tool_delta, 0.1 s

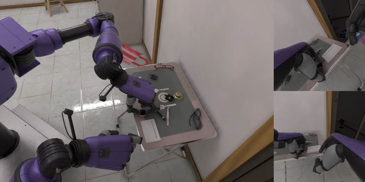R -61 757 377, 14 77 63, 98 -2 -19, 19, tips 29 50 196, 29 115 198, 11 76 130, -17 70 115, -38 68 104. L 31 828 544, 6 100 -4, -100 6 7, 17, tips 29 -51 196, 29 -114 198, 11 -76 129, -18 -70 115, -37 -68 103. Camera 844, 0 76 65, 100 0 0

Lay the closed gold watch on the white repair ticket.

R502501502500500500501t500499500i500499500m500501500r500500500l500500500 L499500495500500501499t500500500i500500500m500500500r500499499l501500500
